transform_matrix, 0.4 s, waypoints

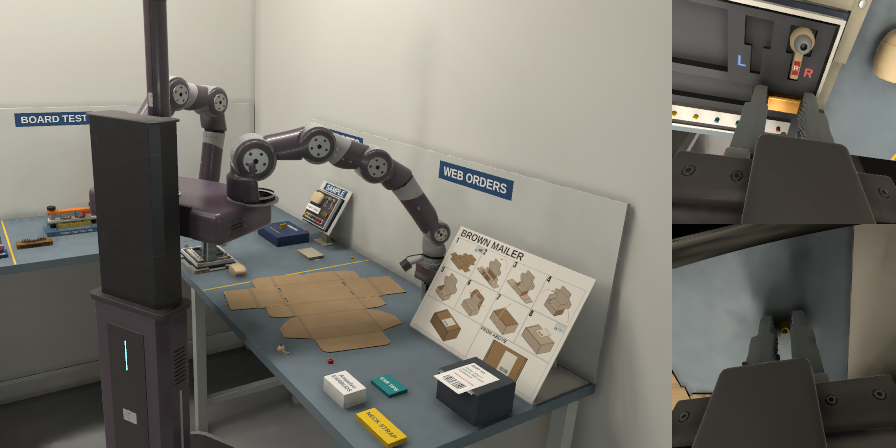R 400 -564 14, -1 0 -100, -50 -87 0, 17. L 311 164 39, -1 0 -100, -49 -87 0, 31. Base. Camera -1155 -1071 742, 85 45 -29, 48 -88 4
right matrix: 0.865 -0.501 -0.007 0.400 -0.501 -0.865 -0.001 -0.564 -0.005 0.005 -1.000 0.014; gripper: 0.017
left matrix: 0.870 -0.493 -0.005 0.311 -0.493 -0.870 0.005 0.164 -0.007 -0.002 -1.000 0.039; gripper: 0.031
base: 0.000 0.000 0.000

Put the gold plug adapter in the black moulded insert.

right matrix: 0.865 -0.501 -0.007 0.399 -0.501 -0.865 -0.001 -0.564 -0.006 0.005 -1.000 0.016; gripper: 0.007
left matrix: 0.870 -0.493 -0.004 0.312 -0.493 -0.870 0.003 0.164 -0.005 -0.001 -1.000 0.039; gripper: 0.041
